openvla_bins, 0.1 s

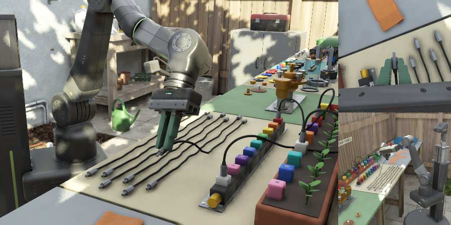R -10 68 808, -23 95 -22, -74 -3 67, 12. Base. Camera 405, 1 -96 -28

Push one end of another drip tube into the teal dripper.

137 113 130 135 145 114 0 128 128 128
